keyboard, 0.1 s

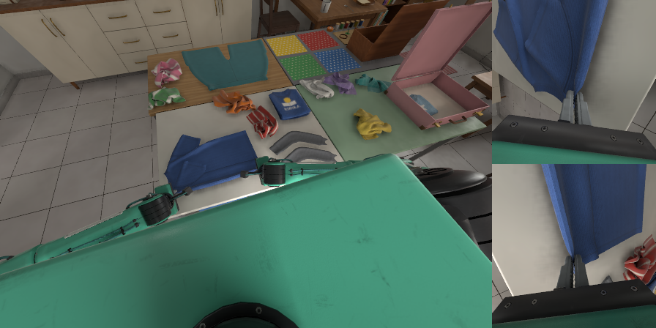R 60 675 333, -16 85 50, -26 -53 81, 4. L -304 676 216, -16 84 51, 26 54 -80, 4. Base. Head -18 62. Camera 1498, 0 88 47, 100 0 0

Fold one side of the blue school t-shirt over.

R> z16 L> z16
